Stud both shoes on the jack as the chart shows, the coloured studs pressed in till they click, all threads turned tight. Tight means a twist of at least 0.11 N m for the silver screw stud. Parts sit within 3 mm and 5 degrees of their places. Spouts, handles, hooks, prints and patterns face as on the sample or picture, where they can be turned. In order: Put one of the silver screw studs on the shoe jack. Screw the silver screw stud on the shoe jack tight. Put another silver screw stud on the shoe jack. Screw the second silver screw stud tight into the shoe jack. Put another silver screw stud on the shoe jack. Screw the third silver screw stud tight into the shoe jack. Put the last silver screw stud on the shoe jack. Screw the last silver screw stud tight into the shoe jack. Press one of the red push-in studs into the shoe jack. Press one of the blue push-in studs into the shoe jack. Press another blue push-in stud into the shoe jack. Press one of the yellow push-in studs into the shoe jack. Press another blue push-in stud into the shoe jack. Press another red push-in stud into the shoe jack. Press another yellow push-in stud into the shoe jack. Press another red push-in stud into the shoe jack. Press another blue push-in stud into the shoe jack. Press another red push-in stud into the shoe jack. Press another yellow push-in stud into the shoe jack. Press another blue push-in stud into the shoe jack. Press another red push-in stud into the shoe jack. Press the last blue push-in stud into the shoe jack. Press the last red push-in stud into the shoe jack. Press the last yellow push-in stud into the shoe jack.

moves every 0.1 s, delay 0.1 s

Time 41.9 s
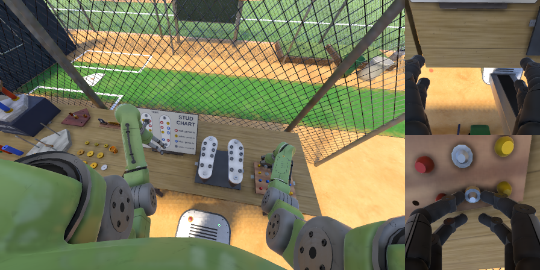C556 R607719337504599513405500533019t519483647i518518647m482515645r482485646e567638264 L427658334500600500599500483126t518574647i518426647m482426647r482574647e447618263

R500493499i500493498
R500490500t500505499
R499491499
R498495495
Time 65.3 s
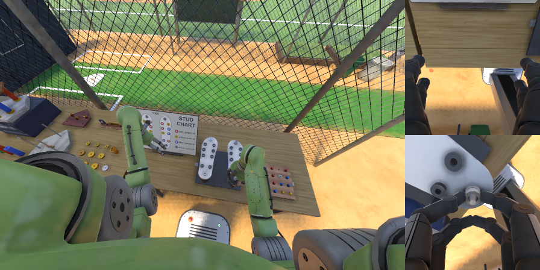C556 R539684301487599495536500407014t519486646i518516646m482505641r482496641e549633229 L427661334500600500599500483126t518574647i518426647m482426647r482574647e447621263

R501498506500560500500
R502498506500560500500
R503498505500559500500
R505498504500559500500
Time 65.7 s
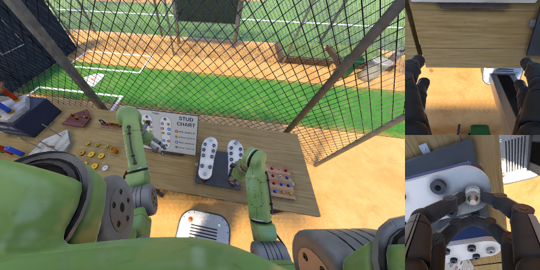C556 R539684305488599507451500413014t519485646i518516646m482505641r482496641e549639226 L427661334500600500599500483126t518574647i518426647m482426647r482574647e447621263

R506498503500559499500
R506498502499560499500
R507498500500560500500
R507498498500559500500
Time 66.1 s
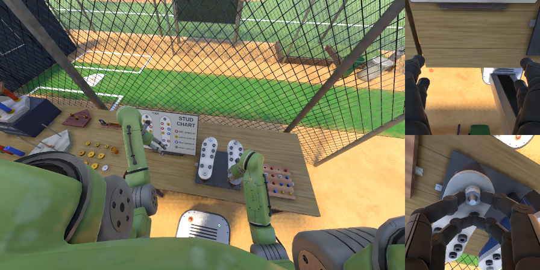C556 R542684307497599513402500481014t519485646i518516646m482505641r482496641e549641224 L427661334500600500599500483126t518574647i518426647m482426647r482574647e447621263

R507498497500559500500
R506498496500559500500
R505498494500559500500
R504498493499560500500
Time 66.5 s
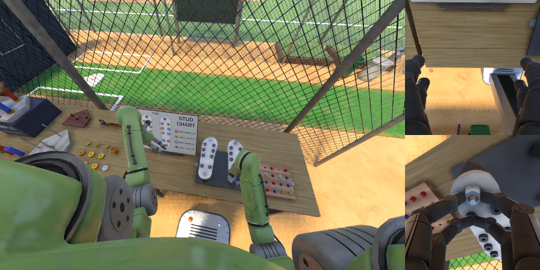C556 R545684306509599511422500563014t519485646i518516646m482505641r482496641e549643225 L427661334500600500599500483126t518574647i518426647m482426647r482574647e447621263

R503498493499560501500
R502498493500553501500
R500498494500539500500
R500498496500528500500
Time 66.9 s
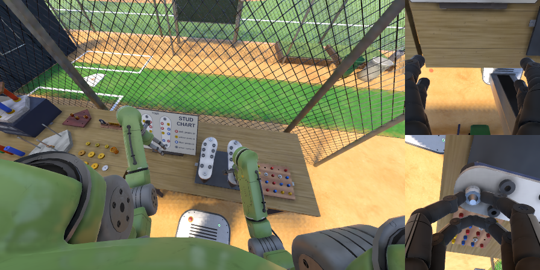C556 R547684303514599500497500600014t519485646i518516646m482505641r482496641e549644229 L427661334500600500599500483126t518574647i518426647m482426647r482574647e447621263

R500498497500524500500
R500498497500519500500
R500498498500510500500
hold
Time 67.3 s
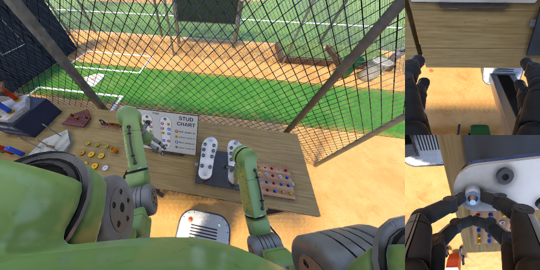C556 R547684302514599497522500598014t518485646i518516646m482505641r482496641e549644231 L427661334500600500599500483126t518574647i518426647m482426647r482574647e447621263

hold
Rt500533480i500455468m500466475r500533475
R500499499t500514494i500480491m500485492r500515492
Rt500499500i500500501m500499500r500500501
R501498499i500501500m500501500r500499500
R501498499t501499500i500501500r500499500
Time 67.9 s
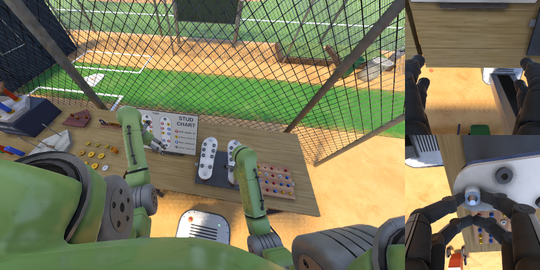C556 R547684302514599497523500597018t517483646i518518646m482506642r482494643e549644231 L427661334500600500599500483126t518574647i518426647m482426647r482574647e447621263

R500498499t500499499i500501499m500501499r500499499
R500495499t500499499i500501499
R500492499500499501500
R500486499500493501500
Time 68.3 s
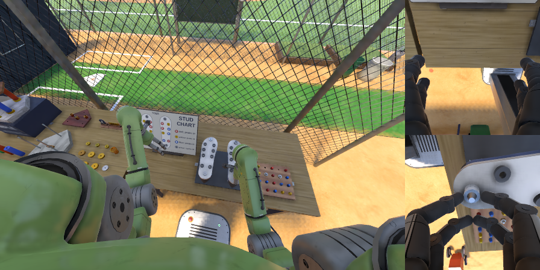C556 R547682302514599497523500597021t518481646i518519646m482508642r482493642e549643231 L427661334500600500599500483126t518574647i518426647m482426647r482574647e447621263

R503479501500486501500i500500501m500506502r500493502
R513473503500482501500t500499501i500500501m500509504r500490504
R525473505500482501500i500500501m500510504r500490504
R539483508499482501500t501499501m500507503r500493503
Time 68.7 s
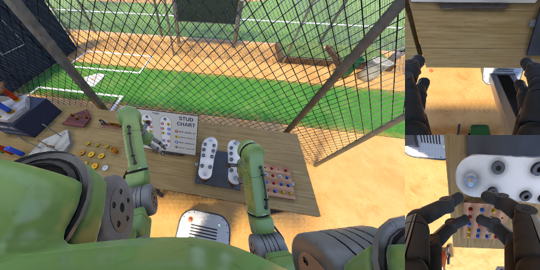C556 R550673304512599500502500600022t518481646i518520646m482514644r482486645e549639232 L427661334500600500599500483126t518574647i518426647m482426647r482574647e447621263

R549495510499482501500i500501500r500496501
R552504511500482501500m500502501
R552510511501482500500r500498500
R550516510501482500500m500501500
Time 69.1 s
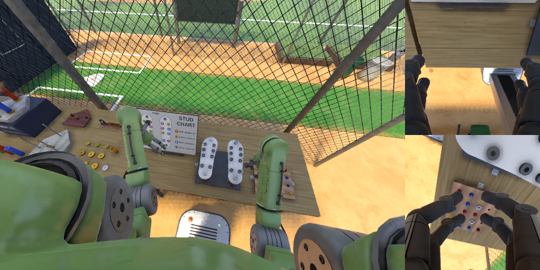C556 R571672308510600502476501597024t519480647i518520646m482519646r482481646e549636236 L427661334500600500599500483126t518574647i518426647m482426647r482574647e447621263

R548520509501482500500m500501500
R547524509501482499500
R545526509501482499500
R544528510501482499500
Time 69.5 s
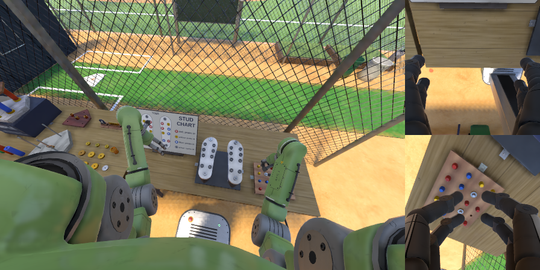C556 R591681313508600505451500587024t519480647i518520646m482520646r482480646e553639242 L427661334500600500599500483126t518574647i518426647m482426647r482574647e447621263

R543529510501482499500
R543529509501482499500
R543529509502482499500
R542530508502481499500
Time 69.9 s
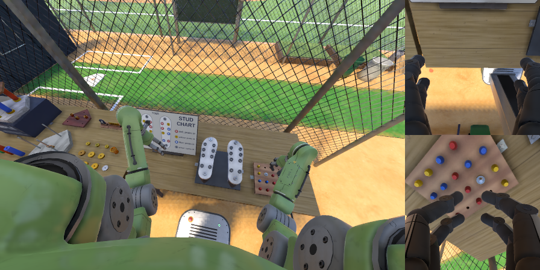C556 R612695317506600508428499569024t519480647i518520646m482520646r482480646e562640251 L427661334500600500599500483126t518574647i518426647m482426647r482574647e447621263

R540530508502482498500
R533533507502482498500
R523534505502482498500
R512530503502482498500
